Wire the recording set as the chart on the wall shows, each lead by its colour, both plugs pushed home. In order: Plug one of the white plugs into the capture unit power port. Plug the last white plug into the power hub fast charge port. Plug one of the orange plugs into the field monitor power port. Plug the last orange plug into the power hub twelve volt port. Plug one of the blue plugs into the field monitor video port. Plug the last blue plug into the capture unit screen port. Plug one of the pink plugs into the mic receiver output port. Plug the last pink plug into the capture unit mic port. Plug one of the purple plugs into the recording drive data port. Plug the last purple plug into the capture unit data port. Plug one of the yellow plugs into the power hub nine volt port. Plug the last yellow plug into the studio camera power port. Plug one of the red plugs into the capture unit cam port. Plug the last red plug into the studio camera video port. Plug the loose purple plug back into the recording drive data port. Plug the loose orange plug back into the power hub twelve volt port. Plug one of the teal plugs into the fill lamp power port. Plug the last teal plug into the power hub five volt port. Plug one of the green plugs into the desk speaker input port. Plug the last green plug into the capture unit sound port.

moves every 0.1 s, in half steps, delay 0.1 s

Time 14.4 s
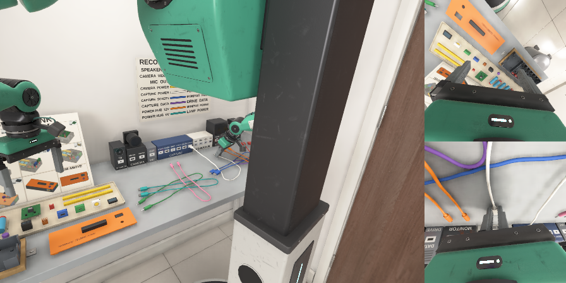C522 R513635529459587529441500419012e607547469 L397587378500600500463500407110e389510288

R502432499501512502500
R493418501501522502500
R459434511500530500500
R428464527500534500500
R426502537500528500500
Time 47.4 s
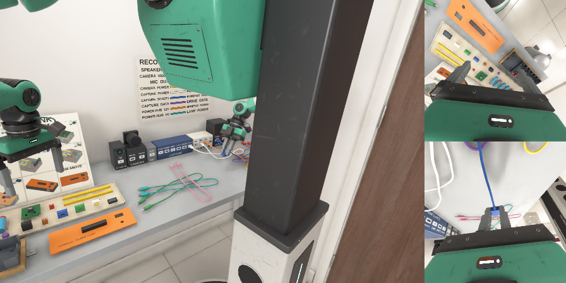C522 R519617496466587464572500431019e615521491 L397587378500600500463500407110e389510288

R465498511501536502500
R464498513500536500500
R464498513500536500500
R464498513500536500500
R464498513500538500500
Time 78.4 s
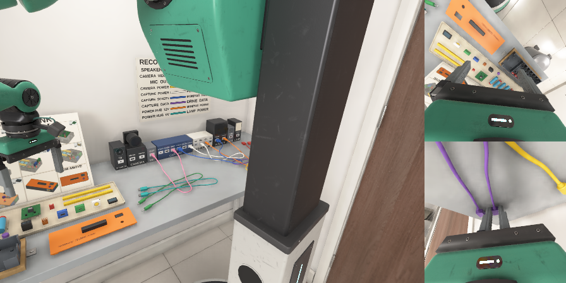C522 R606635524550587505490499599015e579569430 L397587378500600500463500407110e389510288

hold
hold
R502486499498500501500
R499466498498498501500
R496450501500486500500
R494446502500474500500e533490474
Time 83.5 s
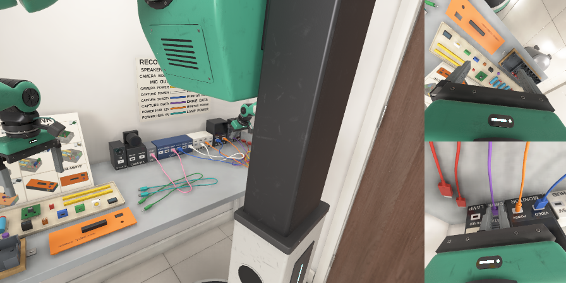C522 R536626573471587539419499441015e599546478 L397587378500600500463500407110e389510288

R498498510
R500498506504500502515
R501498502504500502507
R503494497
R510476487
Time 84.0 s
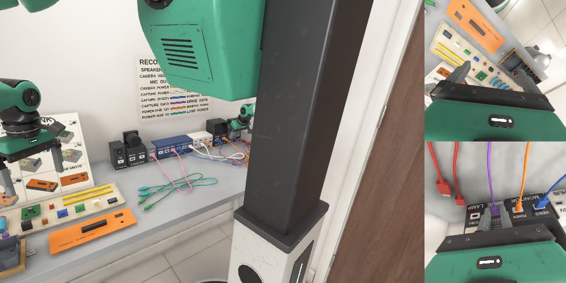C522 R536626574470587540420500441022e599546478 L396587378500600500464500407110e389510288

R516456481500502500500
R523454475500512500500
R531462471500524500508
R535476470500532500500
R535488470500536500500
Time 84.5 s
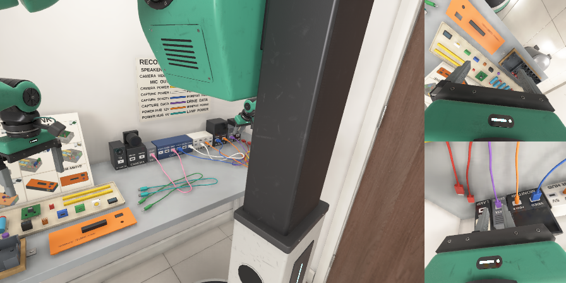C522 R542616568476586544413500451030e608544472 L397587378500600500463500407110e389509288

R533496471500538500500
R535500473500538500500
R538502470500538500500
R538502470502538499500
R538502470502538499500
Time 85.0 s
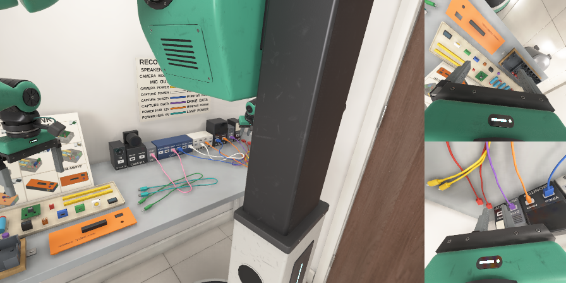C522 R552616561492587549401499486030e608551458 L397587378500600500463500407110e389510288

R536502472500536500500
R536502472500536500500
R538502470500538500500
R538502470500538500500
R538502470500536497500
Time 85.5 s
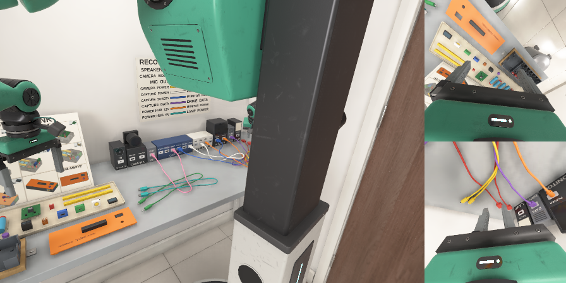C522 R562617553510587549402499521030e603557446 L397587378500600500463500407110e389510288

R536502472500538497500
R536502472500538500500
R538502470500538500500
R539502469500538500500
R539504472500538500500e480512483
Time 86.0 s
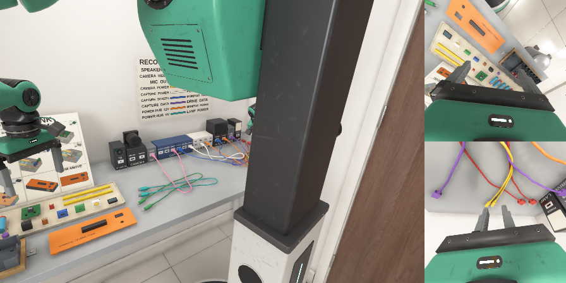C522 R573618545527587542416500555030e596562437 L397587378500600500463500407110e389510288

R539504472499538498500
R539504472499538498500
R538504470500536500500
R538504470500536500500
R538504473502538499500
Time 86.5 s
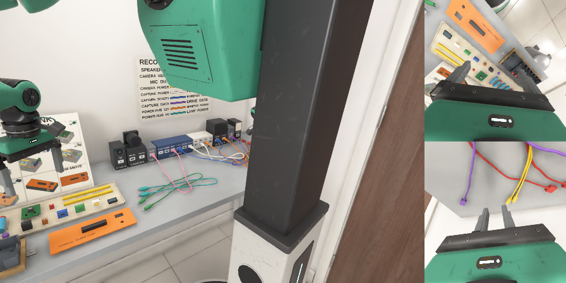C522 R583619537540587529441500581030e590565433 L397587378500600500463500407110e389510288

R538504473500538500500
R539504472500538500500
R538504470500538500500e485504497
R538504470499536498500
R539504472499536498500
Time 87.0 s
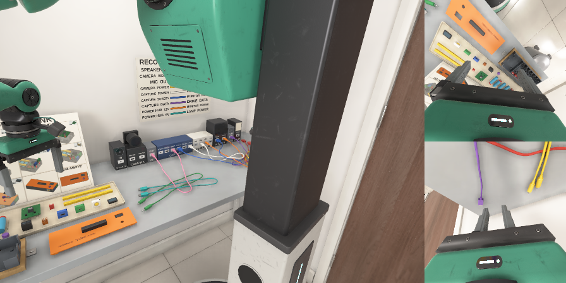C522 R593620530547587513473500596030e584567431 L397587378500600500463500407110e389510288

R538504470500538500500
R536502472500538500500
R533502474500534500500
R521502485500520500500
R508500494
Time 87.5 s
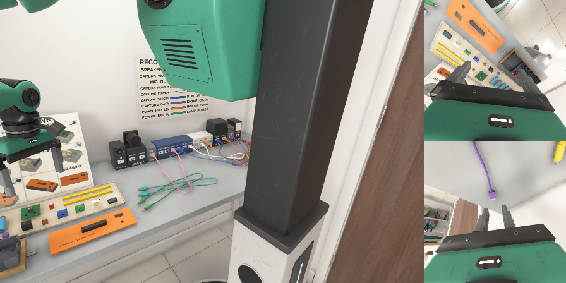C522 R603622523549587497506500600030e579569431 L397587378500600500463500407110e389510288

hold
R502500499
R502504499
R502522499
R500542497500496500500
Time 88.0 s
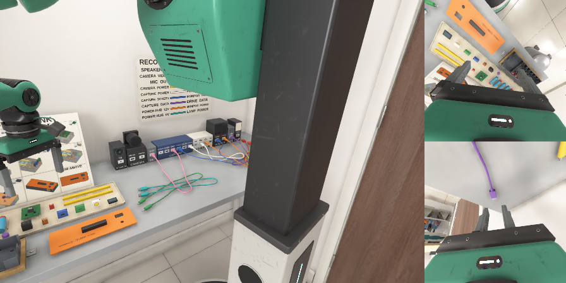C522 R603623522549587497507500600030e578569431 L397587378500600500463500407110e389510288

R499550496
R500548497500496500500e501500502
R502540499
R502528499
R500514500
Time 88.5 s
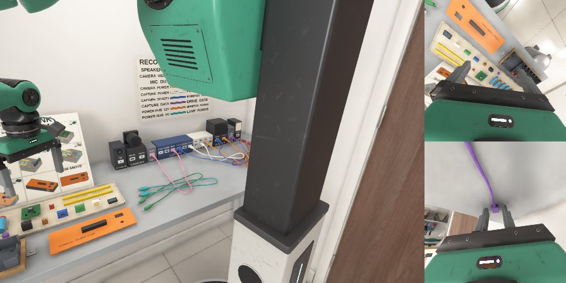C522 R603635522550587498504500600030e578569432 L397587378500600500463500407110e389510288

hold
R502504499500500500471
hold
hold
hold
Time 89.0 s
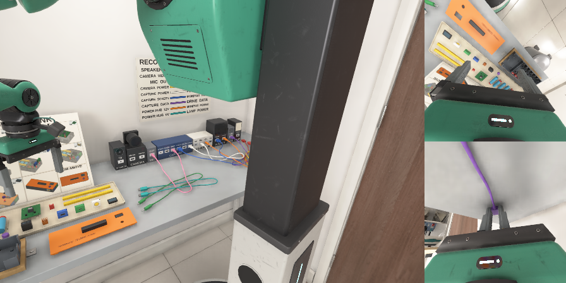C522 R603635522550587498504500600015e577569432 L396587378500600500463500407110e389510288

hold
hold
R499486498
R496464498500498503500
R493440501501486502500
R484430500500474500500
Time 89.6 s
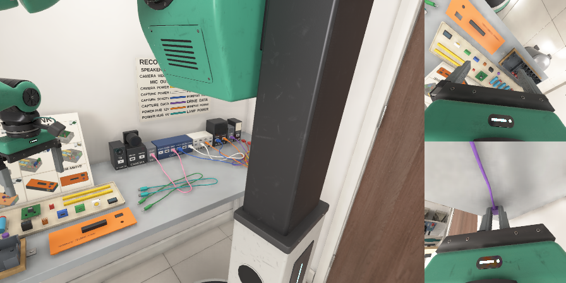C522 R602630522549587499502500600015e578569431 L397587378500600500463500407110e389510288

R469438500499466498500e529490473
R452452502500464500500
R436472502500462500500
R426488500500462500500
R426496500500462500500
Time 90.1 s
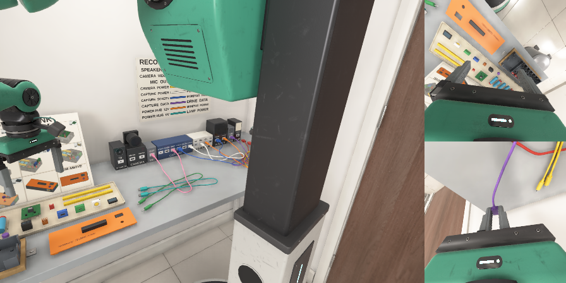C522 R589617522547587516469500595015e583567423 L397587378500600500463500407110e389510288

R426498500498462501500
R426500500498462501500e511496491
R426500500501462502500e512496495
R425500498501462502500e510496497
R425500498500462500500e507498502
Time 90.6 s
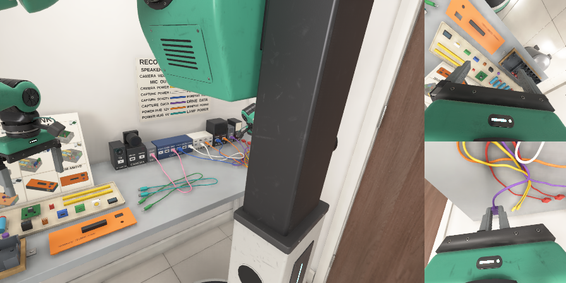C522 R568617522539587532437500578015e585566420 L397587378500600500463500407110e389510288

R425500498498464501500e505498506
R423500500498462501500e505498509
R423500500501462502500e508498512
R423500500501462502500
R425498498498462501500
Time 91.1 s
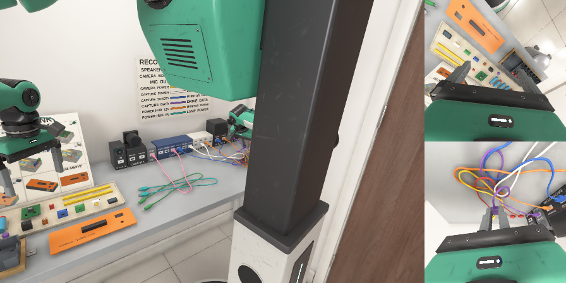C522 R546617521526586543414500550015e587566422 L397587378500600500463500407110e389510288

R425498498498462501500
R425500498501462502500
R426500497501464502500
R424498497498462501500
R424498497498462501500
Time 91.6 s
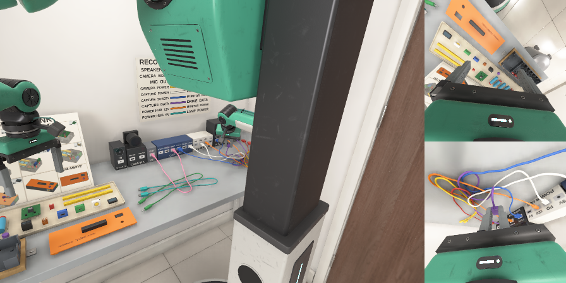C522 R525617521509586550401500517015e587566427 L397587378500600500463500407110e389510288

R424500497500462500500e498500541
R424500497501462502500
R424500497500462503500
R424498497498462501500
R424498497498462501500
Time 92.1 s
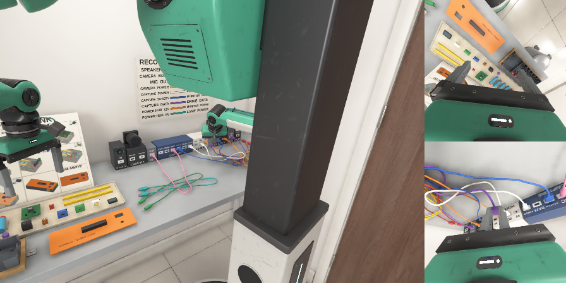C522 R503617520490586549402500480015e585566437 L397587378500600500463500407110e389510288

R425500495498462501500
R426504500498462501500
R429512506500462500500
R438524513501470502500
R450534519500478503500
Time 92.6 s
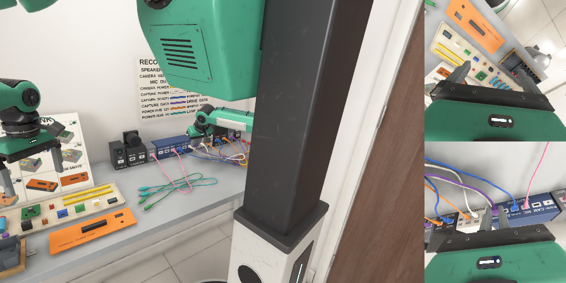C522 R482619520474587543415501447015e579566450 L397587378500600500463500407110e389510288

R467534520
R483528517
R495514507
R501502502
hold
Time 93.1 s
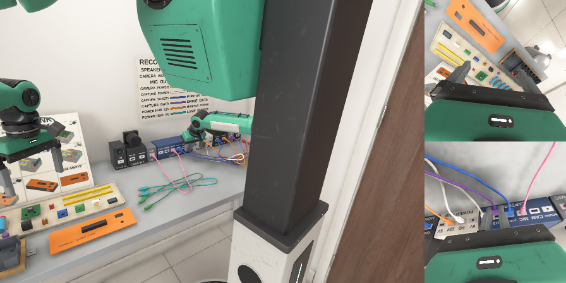C522 R475626524470586541419500441015e572567456 L396587378500600500463500407110e389509288

hold
R497498505
R493498511
R493498514
R492498515
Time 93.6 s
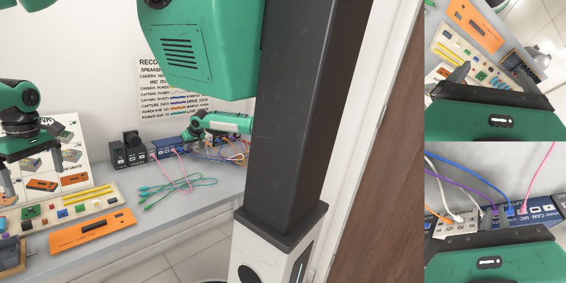C522 R474626526470587541419500442015e571567457 L397587378500600500463500407110e389510288

R492498515
R491500518
R490500519
R488500520
R491500518
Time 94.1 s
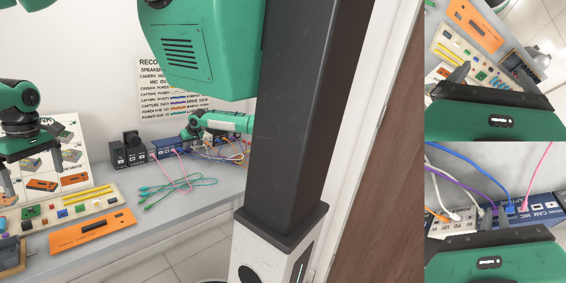C522 R473626528471587540419500442015e568566459 L397587378500600500463500407110e389510288

hold
R491500518
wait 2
R495500512
R498498507504498502515
R500498503504498502507
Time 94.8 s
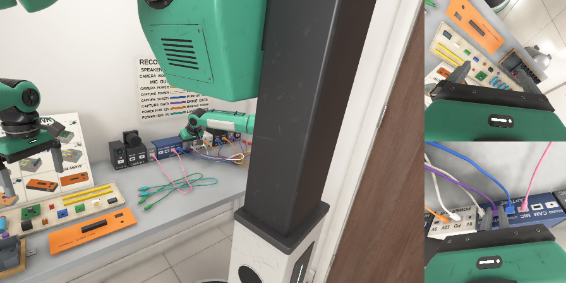C522 R473626528471587539419500442015e568566459 L397587378500600500463500407110e389510288

R503496497
R509476489
R522454489501502502500
R540450495500514500500e532496494
R558460503500524500504
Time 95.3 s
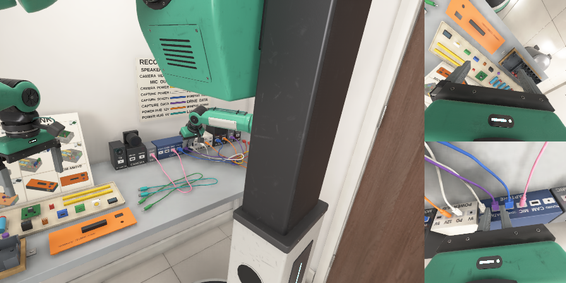C522 R474621527470586541419500441022e571566458 L396587378500600500463500407110e389509288

R568476515500532500500
R574490519500538500500
R575498520500538500500
R575500523500538500500
R573500521500538500500
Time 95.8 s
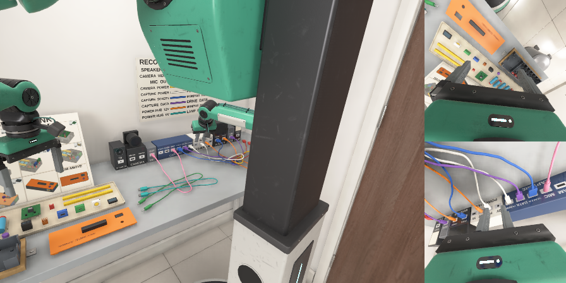C522 R492615531484587547405500468026e578566452 L397587378500600500463500407110e389510288

R575500520500538500500
R576500522502538499500
R576500522502538499500
R575500520500538500500
R575500520500538500500e498502494
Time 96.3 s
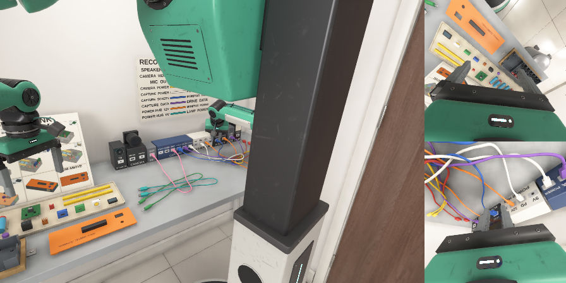C522 R513616537502586550400499504026e580567445 L397587378500600500463500407110e389510288

R575500520499538498500e499500498
R575500520499538498500
R573498521502538499500
R575500520502538499500
R574500519500538500500
